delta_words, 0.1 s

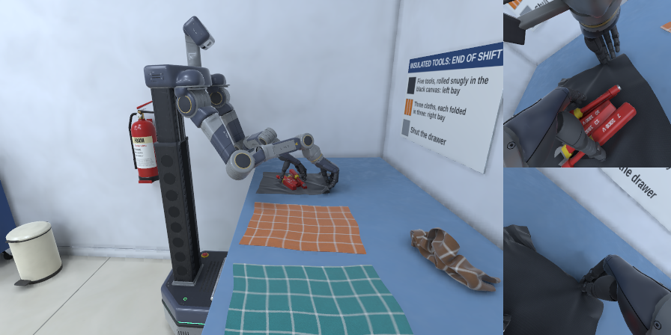R 324 437 1105, 3 100 7, 100 -2 -5, 0, tips 16 48 124, 23 56 127, 4 48 126, -12 47 122, -28 49 110. L 179 439 1194, 0 100 -5, -99 0 -15, 96, tips 16 12 123, 21 -106 124, 4 -106 125, -13 -107 121, -27 -101 104. Base. Camera 1282, -1 30 95, 100 4 0

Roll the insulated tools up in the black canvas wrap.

R right 0t503531485i497476490m501490494r500500500l500500500 L down 4 tipaway 0t500500500i500500500m500500500r500500500l499497498 B500500500
